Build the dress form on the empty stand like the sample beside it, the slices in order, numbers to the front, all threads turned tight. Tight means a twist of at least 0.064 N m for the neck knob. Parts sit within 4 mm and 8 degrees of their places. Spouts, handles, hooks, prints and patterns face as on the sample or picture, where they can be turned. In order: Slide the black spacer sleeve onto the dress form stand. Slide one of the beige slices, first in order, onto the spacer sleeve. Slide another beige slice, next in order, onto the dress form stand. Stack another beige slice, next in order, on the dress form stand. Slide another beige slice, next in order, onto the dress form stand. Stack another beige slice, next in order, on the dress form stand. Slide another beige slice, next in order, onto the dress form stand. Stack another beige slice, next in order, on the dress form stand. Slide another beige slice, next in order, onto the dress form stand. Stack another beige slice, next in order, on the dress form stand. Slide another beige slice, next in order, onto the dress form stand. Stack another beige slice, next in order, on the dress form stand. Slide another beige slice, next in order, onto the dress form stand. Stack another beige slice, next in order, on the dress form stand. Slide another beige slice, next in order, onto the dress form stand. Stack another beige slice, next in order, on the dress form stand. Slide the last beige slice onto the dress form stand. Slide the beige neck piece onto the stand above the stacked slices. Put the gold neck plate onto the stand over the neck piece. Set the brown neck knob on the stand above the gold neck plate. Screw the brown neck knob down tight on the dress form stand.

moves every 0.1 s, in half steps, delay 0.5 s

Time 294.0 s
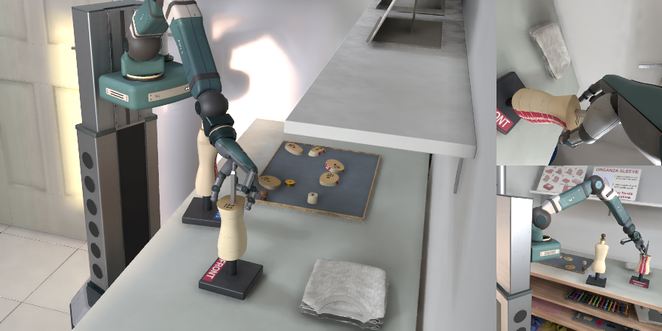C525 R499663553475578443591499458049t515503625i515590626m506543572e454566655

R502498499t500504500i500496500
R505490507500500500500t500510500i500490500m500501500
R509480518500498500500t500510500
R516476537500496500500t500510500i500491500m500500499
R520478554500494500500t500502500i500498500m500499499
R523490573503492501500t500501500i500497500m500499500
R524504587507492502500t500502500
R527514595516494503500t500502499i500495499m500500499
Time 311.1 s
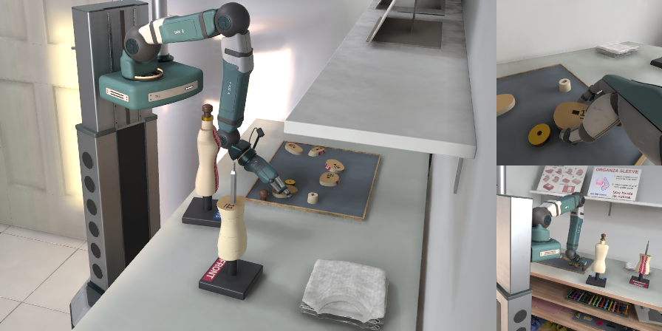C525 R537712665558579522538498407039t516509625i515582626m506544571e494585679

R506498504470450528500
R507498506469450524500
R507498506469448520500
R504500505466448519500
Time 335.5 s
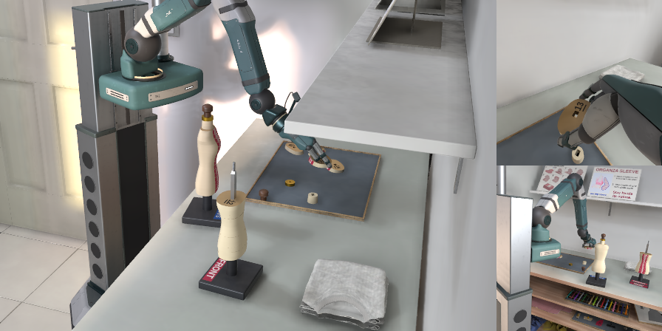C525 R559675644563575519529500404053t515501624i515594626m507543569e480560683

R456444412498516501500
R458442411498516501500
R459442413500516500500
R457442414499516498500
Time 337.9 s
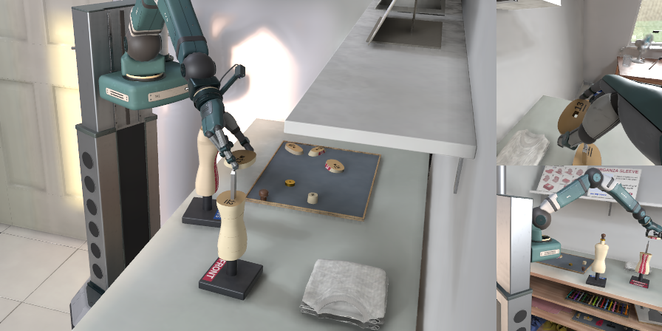C525 R503631543563574476467498406053t515501624i515594626m507543569e448558658

R484498538
R484500542
R487506535
R492514520
R497518510
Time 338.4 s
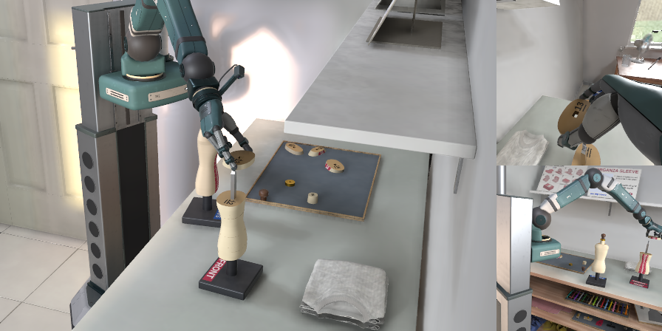C525 R503632543563574476467498406053t515501624i515594626m507543569e447558658

R501518502
R500516500
R500514500
R500508500
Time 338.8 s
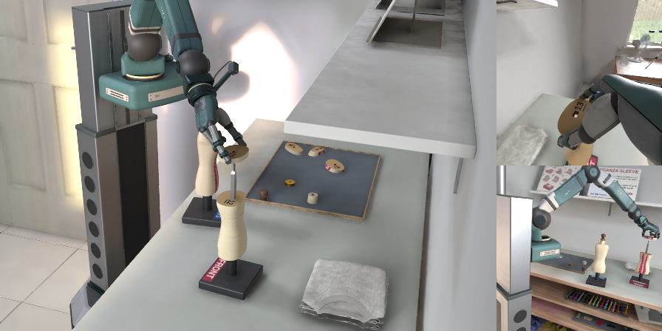C525 R499632552563574476467498406053t515501624i515594626m507543569e445552663

hold
hold
R500506500
R501514502
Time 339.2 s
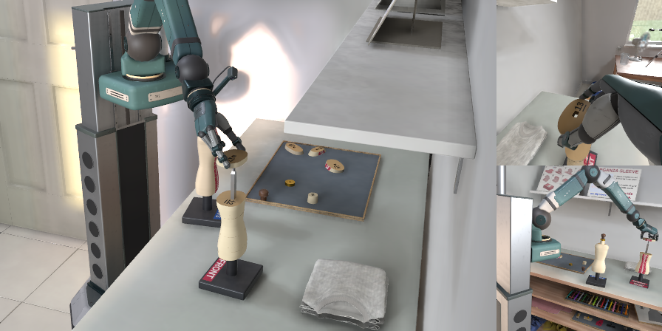C525 R499635552563574476467498406053t515501624i515594626m507543569e446553663

R501518502
R500518500
R500518500
R500518500
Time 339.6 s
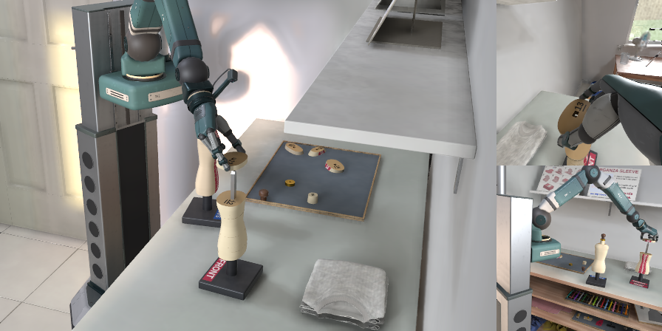C525 R499637552563574476467498406053t515501624i515594626m507543569e446554662

R500520500
R498524501
R498536501
R500544500
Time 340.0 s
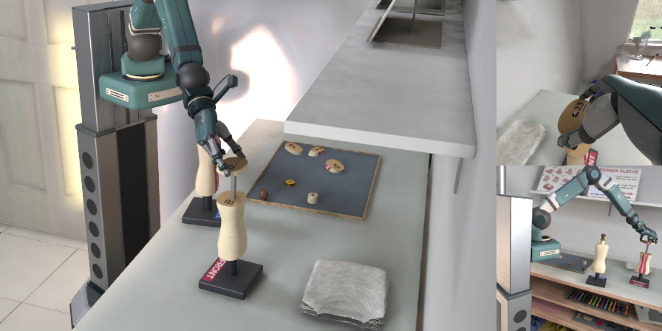C525 R499640553563574476467498406053t515501624i515594626m507543569e446555661

R500546500
R498542501
R498532501
R500524500
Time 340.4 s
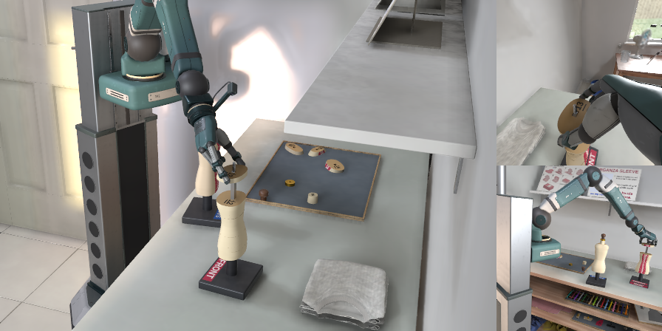C525 R499646553563574476467498406053t516501625i515594625m507543569e447558659

R500516500
R498512501t499502500
Rt500501500i500499500
Rt500499500i500501500
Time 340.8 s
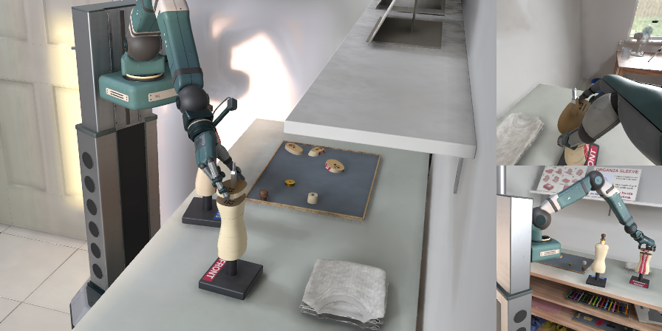C525 R499655552563574476467498406053t516501625i515594625m507543569e448561656

Rt500497500i500503500
Rt500495500i500505500
Rt500493500i500505500m500500502
Rm500500504
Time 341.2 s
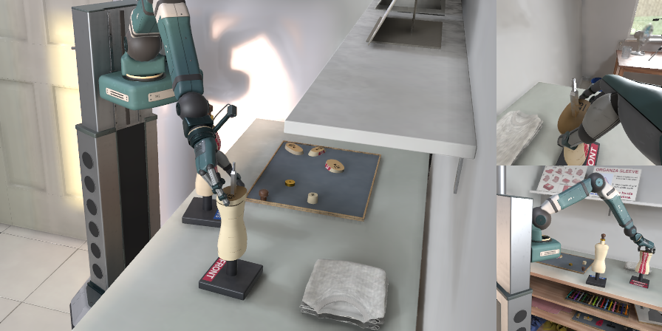C525 R499658552563574476467498406053t515501624i515594625m507543569e449563654

Rm500500504
Rm500500503
hold
hold
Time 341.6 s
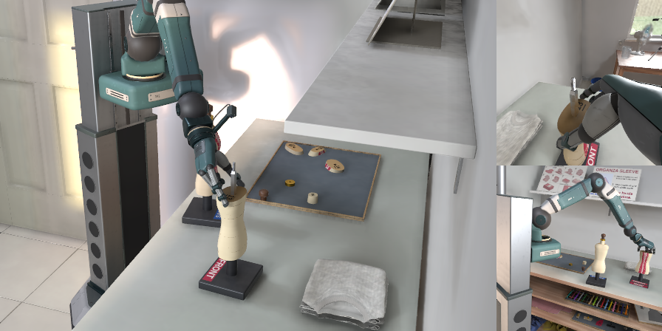C525 R499658553563574476467498406060t515497624i515599625m507543569e449563654

R493490503500502500500t500512500i500489500m500500501
R482478509
R469474514500504500500t500510499i500490499
R465478520500504500500t500509499i500490499
R477486530t500512500i500488500
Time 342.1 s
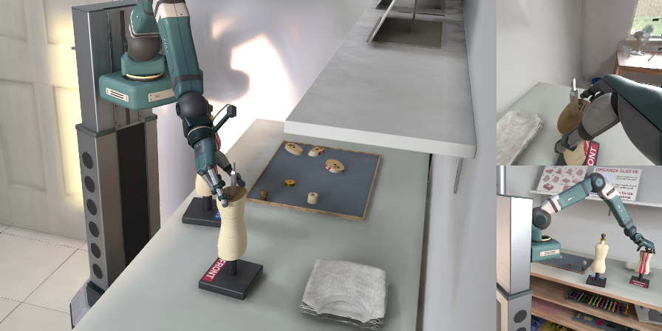C525 R499658553563574476467498406064t515493624i515601625m507543573e449563654

R495490544500498500500t500505500i500496500m500500499
R518492560500494500500t500504500i500496500m499500500
R534494575500490500500t500503500i500497500
R548496583503486503500
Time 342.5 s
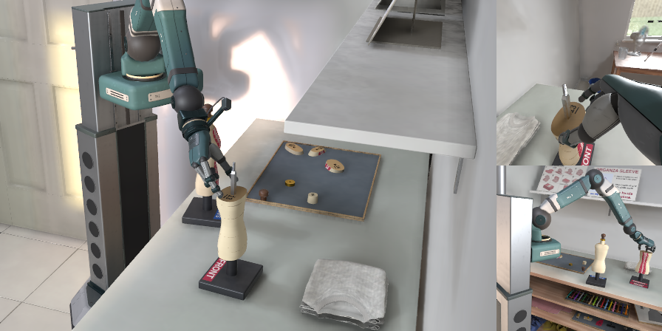C525 R494654555562574475465498406046t516505624i515588625m507543574e447560657

R555498586506482504500t500501500i500497500
R561498588507480506500t500503500i500496500m501500498
R563500590507480508500t500502500i500498500m501500500
R563504590508478510500t500501500i500501500
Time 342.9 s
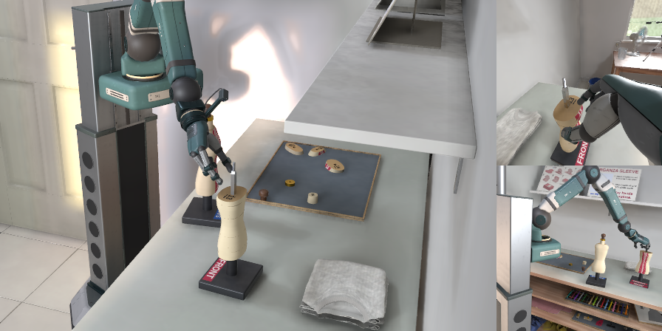C525 R495652565563574476467498406033t516513624i515580625m506543574e445554662

R563508590509476512500
R562512588509476514500
R561516590509476514500
R559520591509474514500
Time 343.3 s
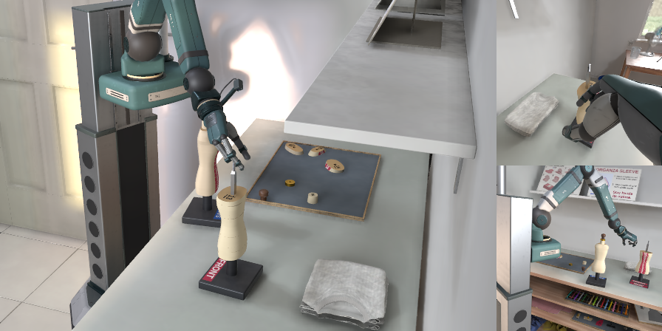C525 R508651586562577488481500402027t516517624i515575625m506543573e449547672

R559524589508474516500
R556528588508472516500
R557532590508470516500
R555534591506470517500
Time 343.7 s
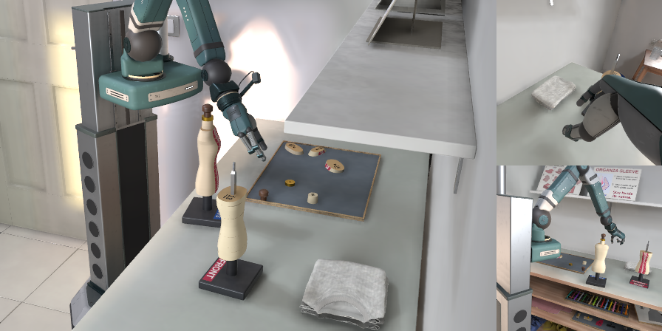C525 R518654603556583502496505400028t516517624i515577625m507543574e452545677

R552538589504468518500
R551540590505466519500
R552542589505466519500
R553540591503464518500
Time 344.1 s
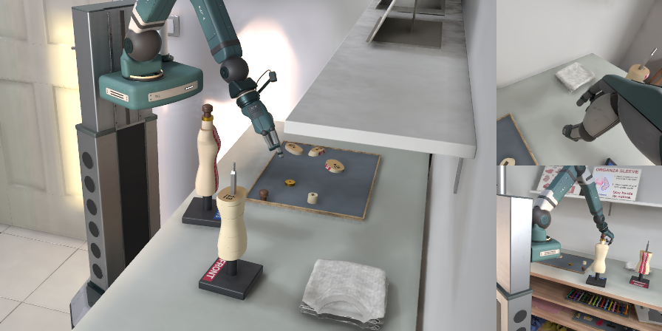C525 R531660625543589519518512402028t516517624i515577625m507543574e459545683

R553538591500462517500
R551538592500460517500
R551538592498458518500
R552534594497456516500
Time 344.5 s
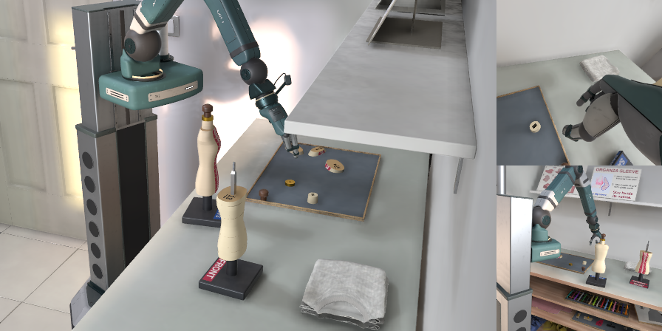C525 R539668641526592529536518409028t516517624i515577625m507543574e465547685

R553532596496454517500
R552530594495454515500
R551530592494454513500
R549528593493454511500
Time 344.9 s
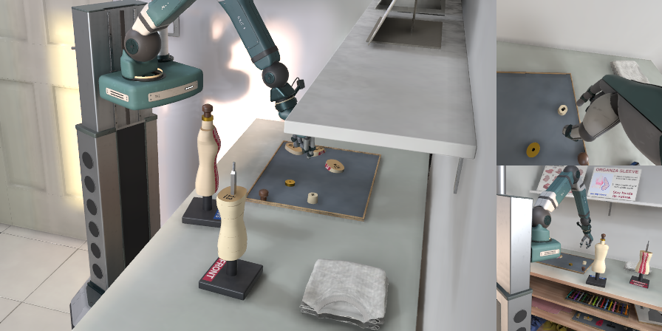C525 R549676660504594533558525422028t516517624i515577625m507543574e475553689

R549526593493454509500
R549524593493452509500
R547524593492452507500
R547526593493456505500
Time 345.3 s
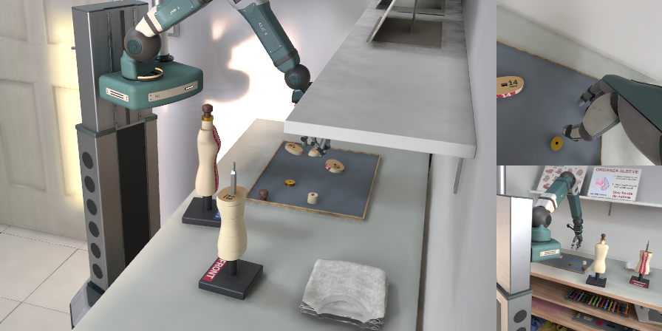C525 R559683679482594528578531445028t516517624i515577625m507543574e486560696

R547528591495460504500
R544532590497468503500
R542538585498480501500
R535540570499488498500
